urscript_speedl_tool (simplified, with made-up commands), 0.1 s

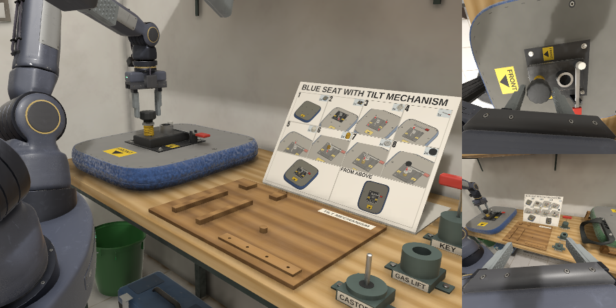R -62 -24 375, 43 41 80, 89 -5 -45, 110. L -248 223 1227, 0 100 0, 83 0 55, 55. Base. Camera 391, 0 28 96, 100 0 0

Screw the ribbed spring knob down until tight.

right: speedl(in_tool([0.000, 0.000, 0.000, 0.00, 0.00, 0.00]), a=5)
right: rq_move(0)
left: speedl(in_tool([-0.004, -0.002, 0.004, 0.02, 0.00, -2.08]), a=5)
left: rq_move(220)
set_base([0.000, 0.000, 0.00])
